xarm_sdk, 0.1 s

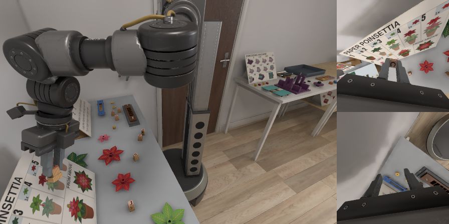R 406 -330 987, 30 -6 -95, -83 47 -29, 60. L 453 623 1100, 25 24 -94, -33 -89 -31, 19. Base. Camera 194 921 1441, -10 -84 -54, -99 11 1
right.set_servo_cartesian([405.8, -329.9, 986.9, -162.9, 5.0, -117.7])
right.set_gripper_position(465)
left.set_servo_cartesian([452.9, 623.2, 1099.7, -161.5, -8.3, -23.3])
left.set_gripper_position(145)
base.move(0.0, 0.0, 0.0)

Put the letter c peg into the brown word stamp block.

right.set_servo_cartesian([405.8, -330.4, 986.8, -162.9, 5.1, -117.7])
left.set_servo_cartesian([441.7, 555.9, 1084.6, -163.3, -7.8, -28.1])
left.set_gripper_position(2)
